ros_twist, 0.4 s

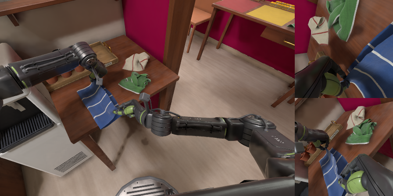R 425 74 46, 14 93 -34, 92 -25 -31, 0, tips 16 41 124, 17 52 125, 6 45 63, -10 43 56, -22 42 51. L 623 185 49, 19 60 -78, -59 70 39, 0, tips 17 -40 124, 17 -53 125, 7 -45 63, -10 -43 56, -22 -42 51. Base. Head -8 52. Camera 97 -10 534, 61 -9 -79, -14 -99 0

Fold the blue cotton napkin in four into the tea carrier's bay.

right_twist: {linear: {x: 0.008, y: -0.013, z: -0.022}, angular: {x: 0.08, y: 0.05, z: 0.00}}
right_gripper: {position: 0.000}
right_thumb: {thumb_x: 0.000, thumb_y: 0.000, thumb_z: 0.000}
right_index: {index_x: 0.000, index_y: 0.000, index_z: 0.000}
right_middle: {middle_x: 0.000, middle_y: 0.000, middle_z: 0.000}
right_ring: {ring_x: 0.000, ring_y: 0.000, ring_z: 0.000}
right_little: {little_x: 0.000, little_y: 0.000, little_z: 0.000}
left_twist: {linear: {x: 0.010, y: -0.017, z: -0.026}, angular: {x: 0.11, y: 0.07, z: -0.01}}
left_gripper: {position: 0.000}
left_thumb: {thumb_x: 0.000, thumb_y: 0.000, thumb_z: 0.000}
left_index: {index_x: 0.000, index_y: 0.000, index_z: 0.000}
left_middle: {middle_x: 0.000, middle_y: 0.000, middle_z: 0.000}
left_ring: {ring_x: 0.000, ring_y: 0.000, ring_z: 0.000}
left_little: {little_x: 0.000, little_y: 0.000, little_z: 0.000}
cmd_vel: {linear: {x: 0.000, y: 0.000}, angular: {z: 0.000}}
head: {pan: 0.00, tilt: 0.00}
